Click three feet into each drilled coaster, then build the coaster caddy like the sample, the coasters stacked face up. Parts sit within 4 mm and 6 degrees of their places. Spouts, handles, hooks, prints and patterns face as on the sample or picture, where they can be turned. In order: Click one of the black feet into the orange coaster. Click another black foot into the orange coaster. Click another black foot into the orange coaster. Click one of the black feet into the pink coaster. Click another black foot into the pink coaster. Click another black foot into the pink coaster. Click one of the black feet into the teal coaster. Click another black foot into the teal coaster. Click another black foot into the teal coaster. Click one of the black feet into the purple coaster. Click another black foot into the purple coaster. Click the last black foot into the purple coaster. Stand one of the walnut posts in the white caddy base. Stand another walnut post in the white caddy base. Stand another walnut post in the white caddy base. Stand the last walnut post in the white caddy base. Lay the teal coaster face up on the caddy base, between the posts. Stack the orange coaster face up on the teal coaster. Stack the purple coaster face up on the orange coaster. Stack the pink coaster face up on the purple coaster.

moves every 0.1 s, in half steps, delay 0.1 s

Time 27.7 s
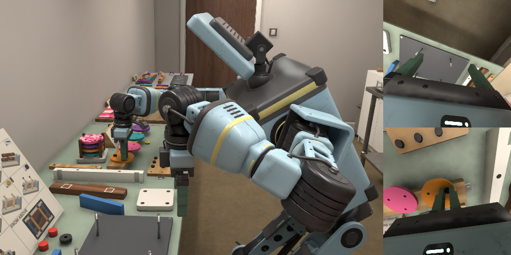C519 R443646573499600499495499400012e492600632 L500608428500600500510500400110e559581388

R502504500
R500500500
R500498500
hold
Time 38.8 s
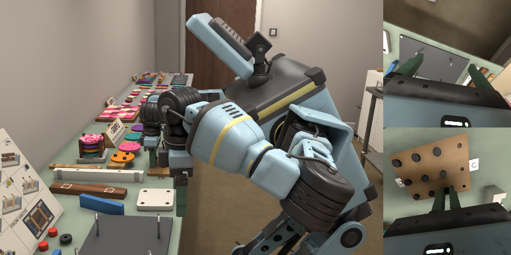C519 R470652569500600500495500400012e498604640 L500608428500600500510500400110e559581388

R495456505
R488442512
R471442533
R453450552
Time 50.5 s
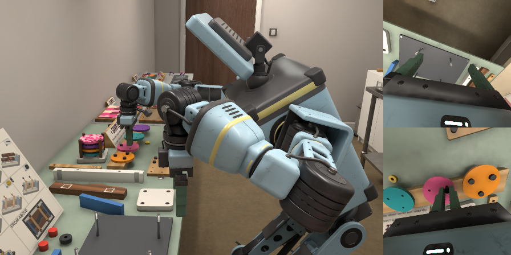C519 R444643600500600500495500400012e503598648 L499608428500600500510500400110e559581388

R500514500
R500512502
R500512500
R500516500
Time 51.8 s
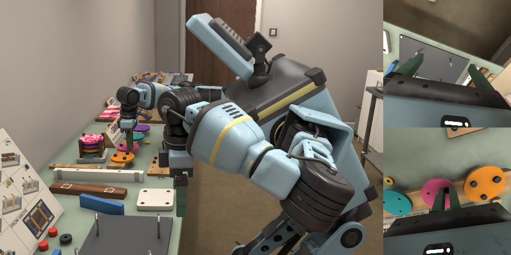C519 R444646600500600500495500400012e503599648 L499608428500600500510500400110e559581388

hold
hold
R500498500500500500513
hold
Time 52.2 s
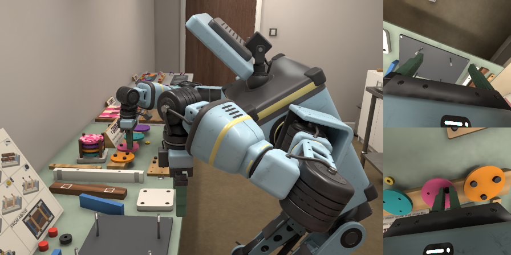C519 R444645600500600500495500400012e503599648 L499608428500600500510500400110e559581388

R500500500
hold
hold
hold
R502488500
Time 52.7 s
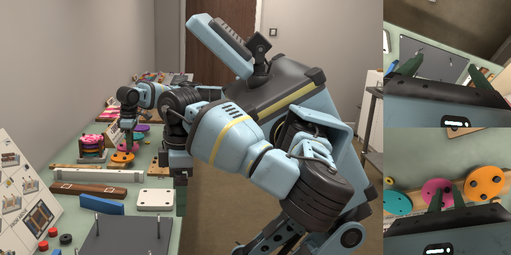C519 R444645600500600500495500400025e503599648 L499608428500600500510500400110e559581388

R506474497
R526466482
R551470464e505486507
R571478449e507490509
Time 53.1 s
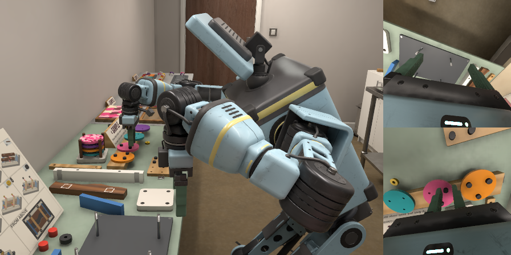C519 R449639596500600500495500400025e504597649 L499608428500600500510500400110e559581388

R584490441e505498505
R590498438e503502504
R592500438
R591500436
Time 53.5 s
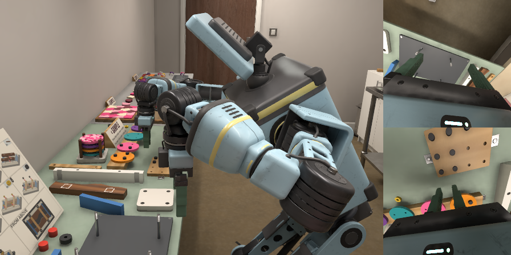C519 R468638583499600500495500400025e504597650 L499608428500600500510500400110e559581388

R589504436
R586518438
R579532446
R555548463
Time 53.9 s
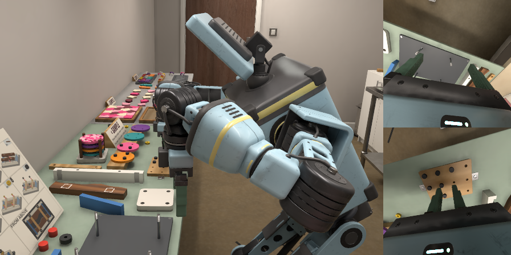C519 R486642571500600500495500400025e500600645 L499608428500600500510500400110e559581388

R531558479
R513550492
R504532497
R498514500
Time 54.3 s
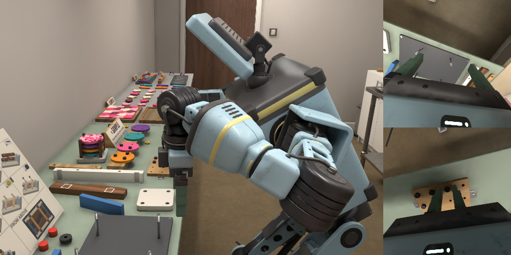C519 R491651568500600500495500400025e500606644 L499608428500600500510500400110e559581388

R498506500
hold
hold
R500500500500500500475
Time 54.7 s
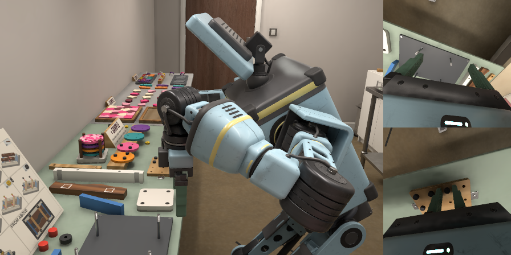C519 R490652568500600500495500400025e500606644 L499608428500600500510500400110e559581388

hold
hold
hold
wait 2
R500488500e498486502
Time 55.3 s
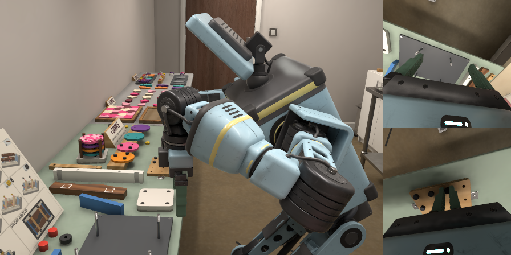C519 R490652568500600500495500400012e500606644 L499608428500600500510500400110e559581388

R500474500
R495454505
R486442512
R465442534
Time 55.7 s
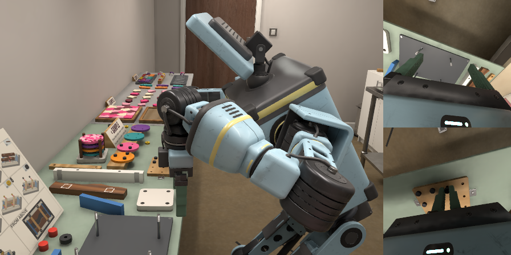C519 R490645569500600500495500400012e500601644 L499608428500600500510500400110e559581388

R447452552
R433470565
R428488570
R426498572
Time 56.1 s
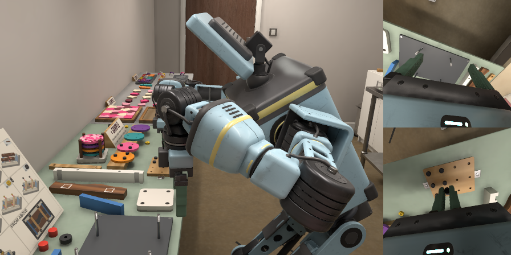C519 R478637580501600500495500400012e505597651 L500608428500600500510500400110e559581388

R428500572
R428500570
R428500572e510490511
R430502569
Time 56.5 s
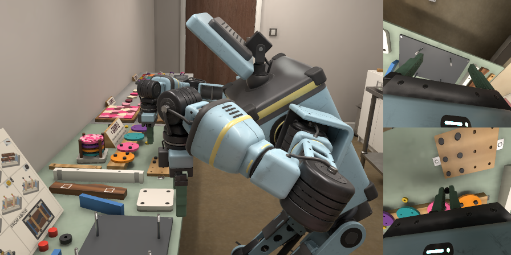C519 R462636595501600499495499400012e509596655 L499608428500600500510500400110e559581388

R429502567
R438506560
R449508548
R466512531
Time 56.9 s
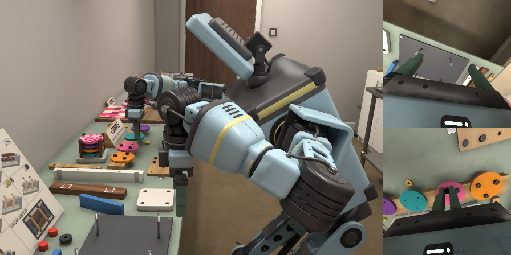C519 R448637609500600499495499400012e508596654 L499608428500600500510500400110e559581388

R481516519
R493514507
R498508500
R500504498
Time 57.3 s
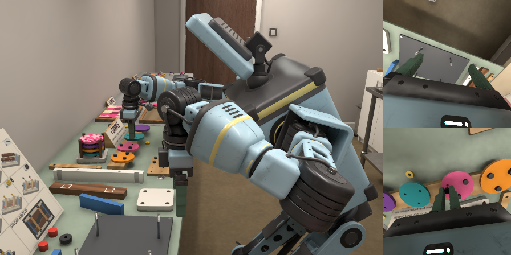C519 R444640612500600500495500400012e508597654 L499608428500600500510500400110e559581388

hold
R500500500
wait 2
R500508500
R500516500
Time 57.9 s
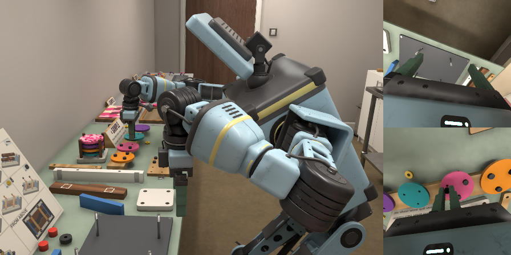C519 R444640612500600500495500400012e508597654 L499608428500600500510500400110e559581388

R502520500
R502518500
R500514500
R498510500
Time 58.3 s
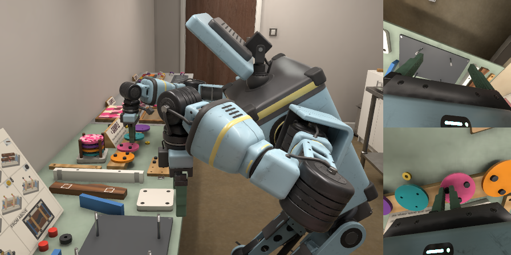C519 R444644612500600500495500400012e508599654 L499608428500600500510500400110e559581388

R500512500
R500516500
R500518500
R500526500
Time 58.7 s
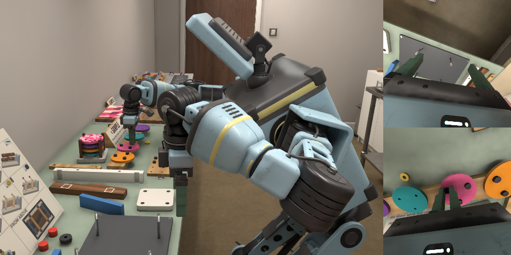C519 R444646612499600500495500400012e508599654 L500608428500600500510500400110e559581388

R500528502
hold
R502518500
R502508500
R500502500
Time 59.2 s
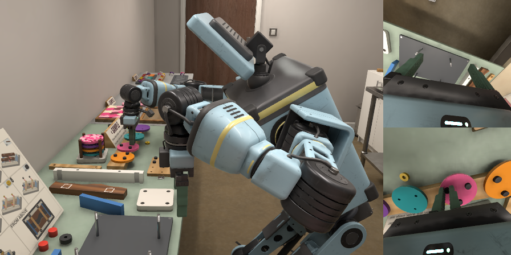C519 R444646612499600500495500400012e508599654 L500608428500600500510500400110e559581388

R500498500
R500496500
Re498488500
hold
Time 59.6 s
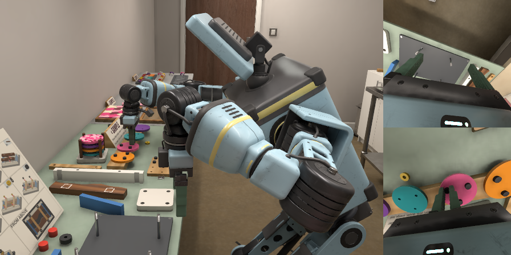C519 R444645612500600500495500400012e508598654 L499608428500600500510500400110e559581388

hold
hold
R500500500500500500513
hold
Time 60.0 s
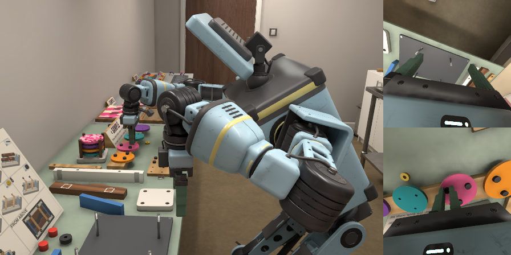C519 R444645612500600500495500400012e508598654 L499608428500600500510500400110e559581388

hold
hold
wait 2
R502488500
R505476495
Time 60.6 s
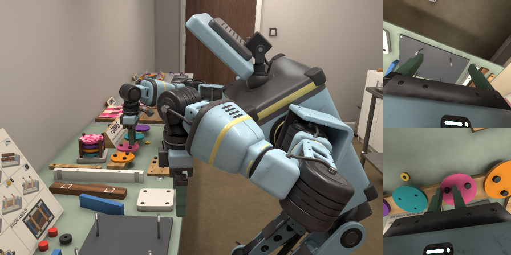C519 R444645612500600500495500400025e508598654 L499608428500600500510500400110e559581388

R519468477
R534470456
R551478436
R561490422
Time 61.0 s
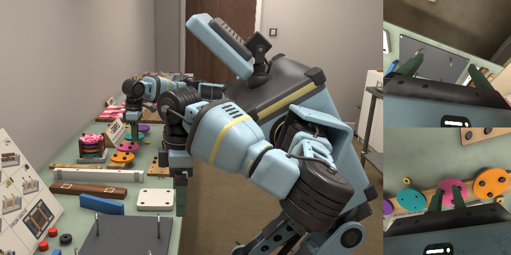C519 R451639604500600500495500400025e508596654 L499608428500600500510500400110e559581388

R566498415
R566504415
R563518420
R556534429e483516478
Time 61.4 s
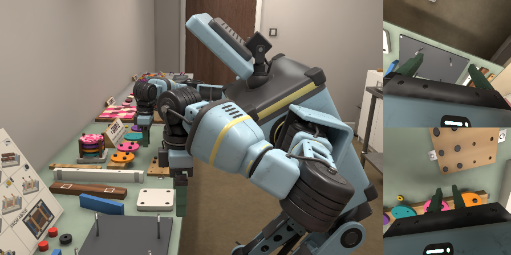C519 R465640586500600500495500400025e504599650 L499608428500600500510500400110e559581388

R540550454e492518489
R520554475
R509546491
R502532498
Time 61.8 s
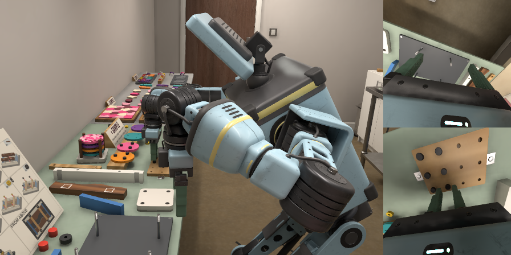C519 R471650579500600500495500400025e503603648 L499608428500600500510500400110e559581388

R500516500
hold
hold
R500500500498500500475
hold
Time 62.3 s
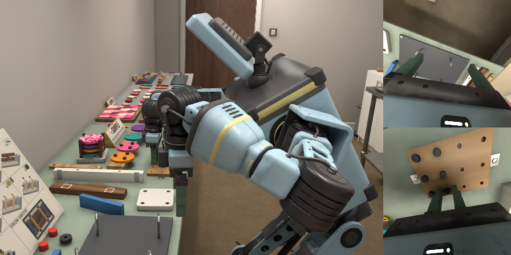C519 R471652579500600500495500400025e504604648 L499608428500600500510500400110e559581388

hold
hold
hold
hold
R500486500
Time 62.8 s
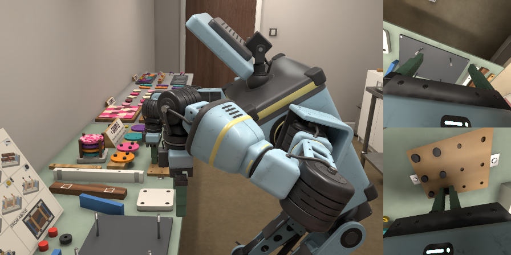C519 R471652579500600499495499400012e504604648 L499608428500600500510500400110e559581388

R498470502
R493450509
R487438522
R471440547
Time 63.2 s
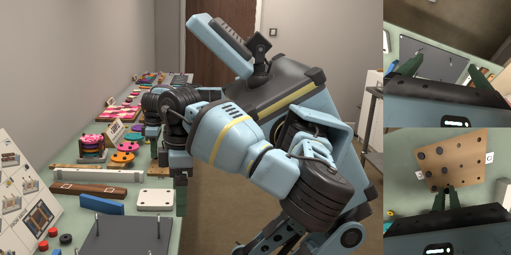C519 R470642581500600499495499400012e504600649 L499608428500600500510500400110e559581388

R458456573
R448474587502500500500e527478530
R445490591
R445498593
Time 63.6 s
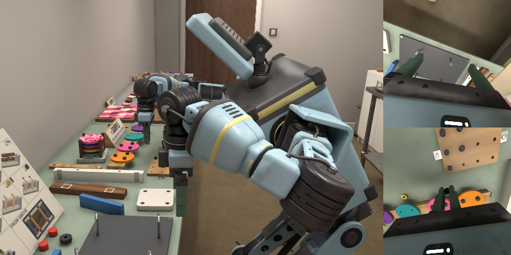C519 R459636598500600499495500400012e509596655 L499608428500600500510500400110e559581388

R447502593
R445502593500500500500
R443502594
R445502591
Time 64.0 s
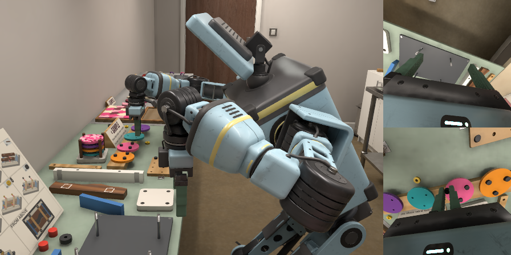C519 R447636618501600499495499400012e512595658 L499608428500600500510500400110e559581388

R447502589e495490497
R453504578
R461506565
R472512545
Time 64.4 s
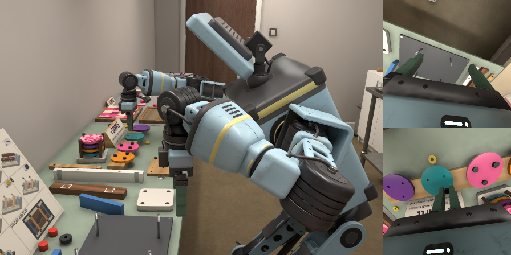C519 R437637636501600499495499400012e510594656 L499608428500600500510500400110e559581388

R484514527
R494514511
R498510502
hold
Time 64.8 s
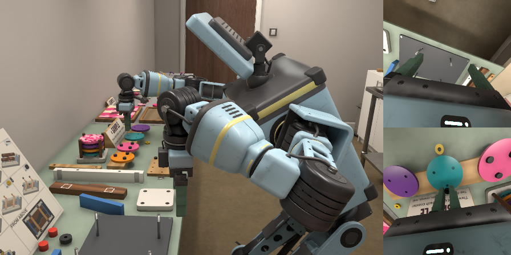C519 R435640639500600499495499400012e510595656 L499608428500600500510500400110e559581388

hold
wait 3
R500510500
R500520500
R500524500
